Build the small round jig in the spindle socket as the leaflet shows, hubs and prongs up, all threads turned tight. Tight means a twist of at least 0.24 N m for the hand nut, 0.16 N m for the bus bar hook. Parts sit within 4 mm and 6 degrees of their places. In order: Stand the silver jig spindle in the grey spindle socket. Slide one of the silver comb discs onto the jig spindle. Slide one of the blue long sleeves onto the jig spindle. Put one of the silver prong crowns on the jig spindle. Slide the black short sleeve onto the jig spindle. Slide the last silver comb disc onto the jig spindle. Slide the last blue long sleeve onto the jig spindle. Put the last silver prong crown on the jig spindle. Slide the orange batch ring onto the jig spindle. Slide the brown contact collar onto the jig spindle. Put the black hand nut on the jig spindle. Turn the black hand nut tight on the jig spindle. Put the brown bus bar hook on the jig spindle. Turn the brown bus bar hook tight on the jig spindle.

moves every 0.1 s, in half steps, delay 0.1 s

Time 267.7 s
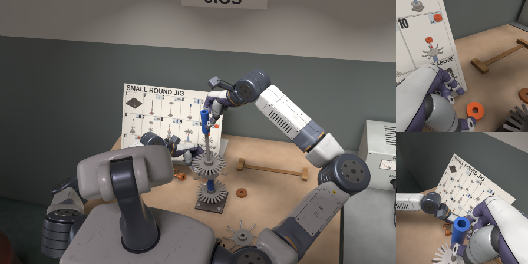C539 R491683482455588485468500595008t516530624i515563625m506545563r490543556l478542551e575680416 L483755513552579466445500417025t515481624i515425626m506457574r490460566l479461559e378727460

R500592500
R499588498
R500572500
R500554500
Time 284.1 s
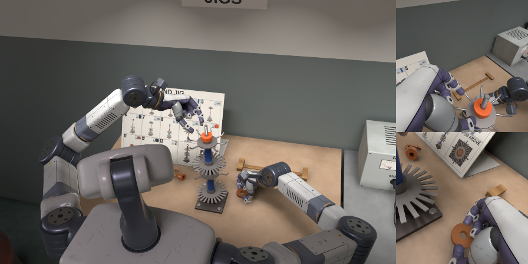C539 R517770489466593490473500596020t517522606i517570607m506544571r490540563l479539557e581716399 L478687492550579466444500417026t515481624i515425625m506456571r490459563l478460556e373696469

Rm500500497r500500497l501500498 L440578566501508502500r500500502
Rm500500497r500500497l500500498 L455598552501508502500r500500502
Rm500500497r500500497l500500498 L468610538503508501500l500500502
L475616529504506503500
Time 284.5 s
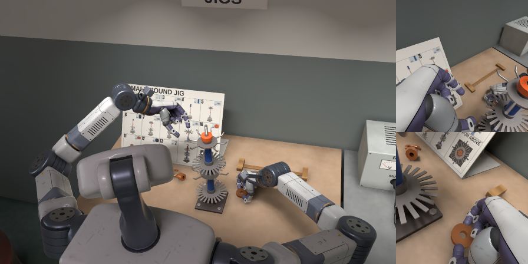C539 R517770489466593490473500596019t517522606i517570607m506544567r490540560l479540554e581716399 L468706504548580464439500421025t515481624i515425625m506456574r490459565l478460558e366706464

Ri501494499m500500497r500501497l500501498 L478618526502506504500r500500501e480542476
R500494500 L478618526501506502500e486542478
R500484500m500500497l500501498 L479616525501506502500l501501501e492540481
R500462500 L479614525501506502500
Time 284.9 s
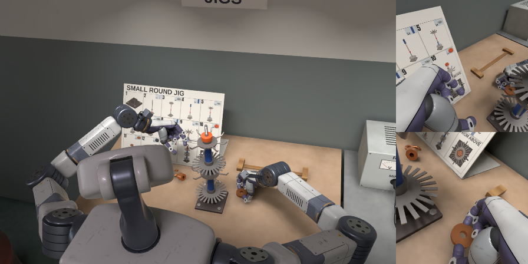C539 R517768489466593490473500596019t517522606i517570608m506544564r490541557l479541552e581716399 L463731509545581463436500424025t515481624i515425625m506456574r490459566l478460559e363715459

R499432498m500501498r499501499l500501499 L480606522501506502500
R499402489 L484588517501506502500
R496384475e524446489 L489558513
R497376465r500502499 L493532508503502501500
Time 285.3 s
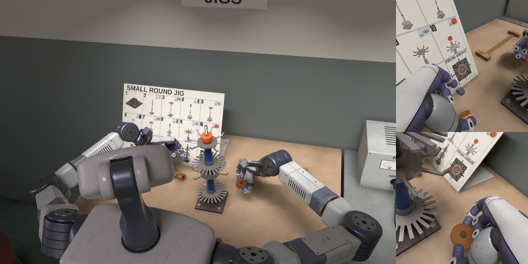C539 R517750487466594491473500596020t517522606i517570608m506545562r490542556l478542551e585708398 L459749513542582461433500426025t515481624i515425625m506456574r490459566l479461560e364722457

R495372462 L498512501
R494374460
R494374460
R497376461
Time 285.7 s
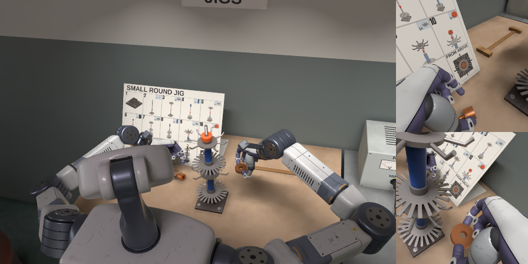C539 R516723479466594491473500596020t517522606i517570608m506545562r490543556l478542551e588698396 L459751514542582462432500427025t515481624i515425625m506456574r490459566l479461560e364722457

R497376461e507442496
R493376463e502440504
R492372464e499440507 Le498500501
R482378480
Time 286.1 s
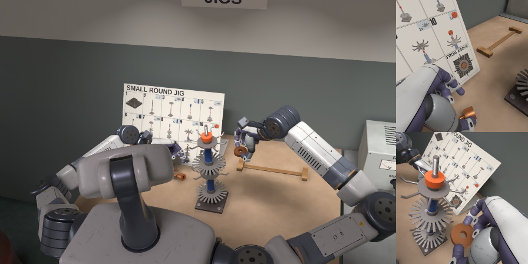C539 R514697470466594491473500596020t517522606i517570608m506545562r490543556l478542551e589686395 L459751513542582462432500427025t515481624i515425625m506456574r490459566l479461560e364722457

R466382505
R448410537
R437448568
R441480575
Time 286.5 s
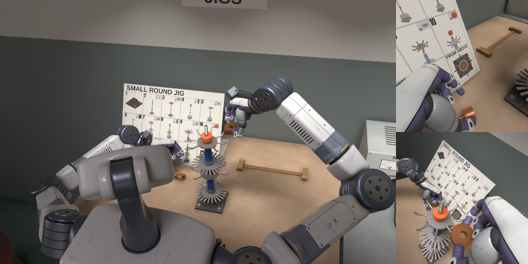C539 R505678477466593490473500596020t517522606i517570608m506545562r490543556l478542551e580675409 L459751514542582462432501427025t515481624i515425625m506456574r490459566l479461560e364722457

R457496560
R479502532
R494502510
hold
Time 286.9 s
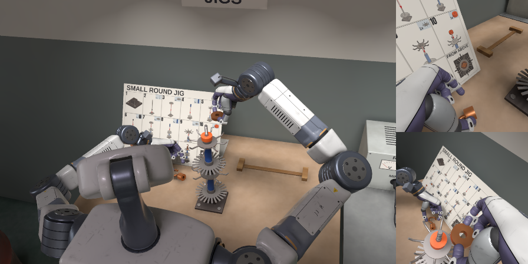C539 R499677485466593490473500596020t517522606i517570608m506545562r490543556l478542551e574674416 L459751514542582462432500427025t515481624i515425625m506456574r490459566l479461560e364722457

hold
hold
R485502497
R468504492e492492507
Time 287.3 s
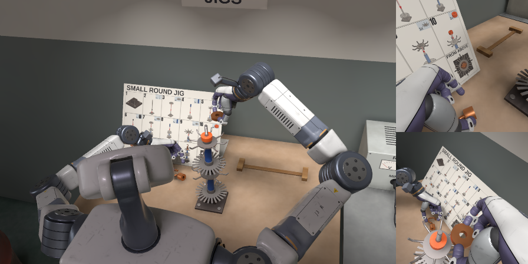C539 R498678485466593490473500596020t517522606i517570608m506545562r490543556l478542551e574674416 L459751514542582462432500426025t515481624i515425625m506456574r490459566l479461560e364722457

R457508487501500502500e492492507
R455510488
R470518491
R489524497
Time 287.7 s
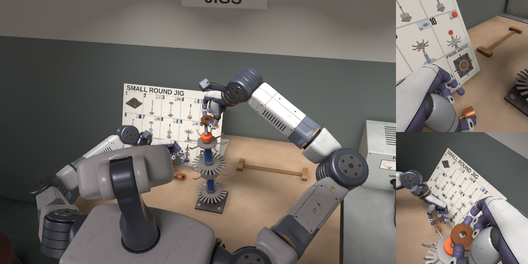C539 R490680483465593491473499596020t517522606i517570608m506545562r490543556l478542551e572673418 L459751514542582462432500426025t515481624i515425625m506456574r490459566l479461560e364722457

R500528500
R502530499
R502536499
R500538500
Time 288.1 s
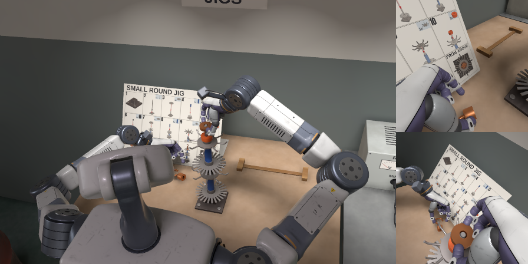C539 R490687482465593491473499596020t517522606i517570608m506545562r490543556l478542551e574677417 L459751514542582462432500426025t515481624i515425625m506456574r490459566l479461560e364722457

R500534500
R500526500
R500514500
hold
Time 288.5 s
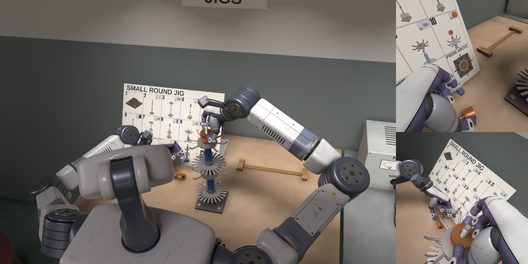C539 R490692483465593491473499596020t517522606i517570608m506545562r490543556l478542551e575680417 L459751514542582462432500426025t515481624i515425625m506456574r490459566l479461560e364722457

hold
Rt500502500i501497499
Rt499500500i500499500
Rt500498500i500502500
R500498500t499495500i499504500
R500484500t498493501i499508499m500499503r500499502l500499501
R507468501t499495500m500499507r500496503l501498505
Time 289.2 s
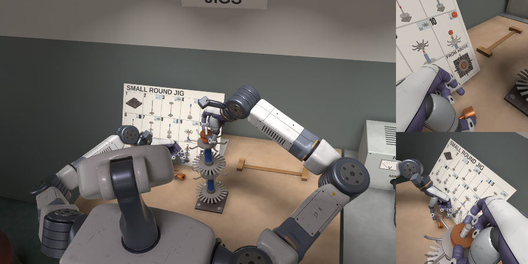C539 R490692482465593491473500596025t516519607i517573608m506545562r490543556l478542551e574680417 L459751514542582462432500426025t515481624i515425625m506456574r490459566l479461560e364722457

R539462501t500498500i499504499m500498507r500499505l500499503
R574470494501500497500m500500506r500499503l501498504
R585494459502498495500i500499500m500500505r500501505l501498503e551504438
R575518416504494491500m500501504e562512417
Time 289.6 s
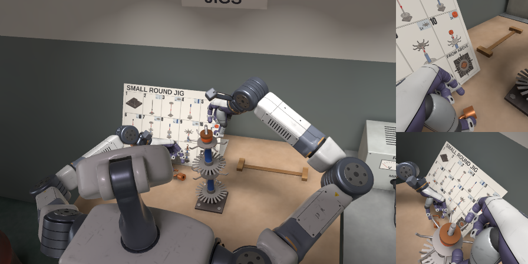C539 R500685481466594491473499596030t516516607i516579607m506543571r490541561l478540556e580679410 L459751514542582462432500426025t515481624i515425625m506456574r490459566l479461560e364722457

R565532392504494491500r500501503l500500502e564516400
R558534389503494489500r500500502
R553542392503494489500l500500501
R544554397502494487500l500500501
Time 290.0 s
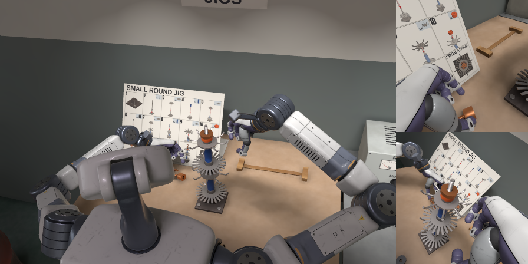C539 R514692460473596493469498595030t516516607i516578607m506544574r490541564l479539558e592683388 L459751513542582462432501426025t515481624i515425625m506456574r490459566l479461560e364722457

R520576410504492486500r500499501
R491596430503492485500
R459606463503492485500
R439608492502492487500
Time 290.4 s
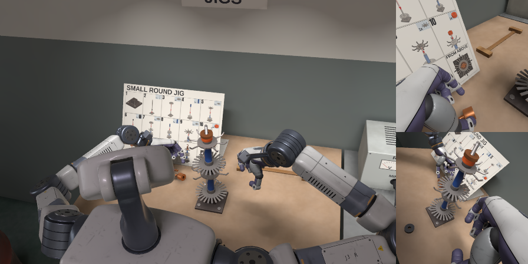C539 R516709442483599495464498593030t516516607i516578607m506544574r490540566l478539559e596688375 L459751513542582462432501426025t515481624i515425625m506456574r490459566l479461560e364722457

R425608509503494489500
R422604515503494489500e469546590
R422602515503494489500e457552594
R423600517506496490500e448560589
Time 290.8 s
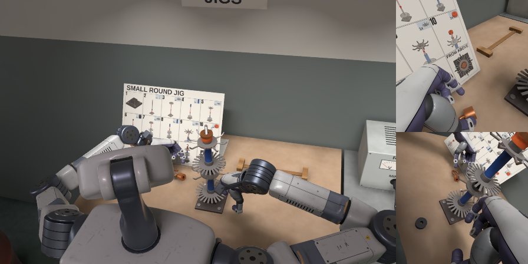C539 R501732444492600497459500591030t516516607i516578607m506544574r490540566l478539559e590698393 L459751514542582462432500426025t515481624i515425625m506456574r490459566l479461560e364722457

R423600517506496490500
R432590516504496491500
R449568511503496494500
R467544506503498496500
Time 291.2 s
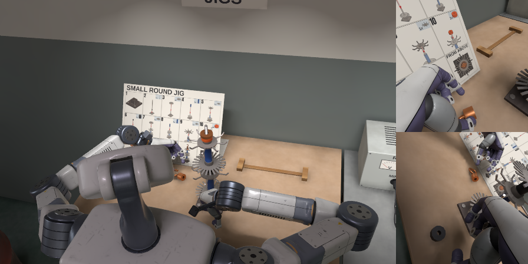C539 R486752448499600499456500590030t516516607i516578607m506544574r490540566l478539559e578711407 L459751514542582462432500426025t515481624i515425625m506456574r490459566l479461560e364722457

R485520501
R496504500502500499500
hold
hold
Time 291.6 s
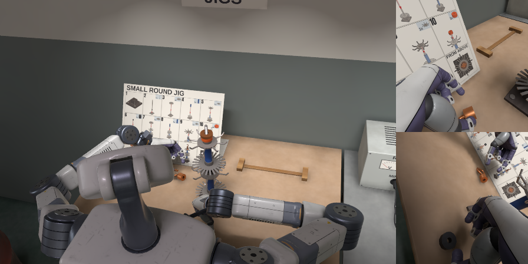C539 R483755448500600500456500590030t516516607i516578607m506544574r490540566l478539559e576713408 L459751514542582462432500427025t515481624i515425625m506456574r490459566l479461560e364722457

hold
Rt500500501i500501502
Rt501496508i499507510
Rt502487515i498517516
Rt498478514i499522513
Rt498478508i501516506
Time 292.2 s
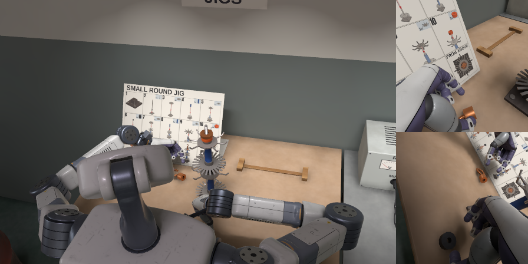C539 R483755448500600500456500590045t517507619i514591622m506544574r490540566l478539559e576713408 L459751514542582462432500426025t515481624i515425625m506456574r490459566l479461560e364722457

Rt499486502
Rt500495500i501504500
Rt500498499
hold
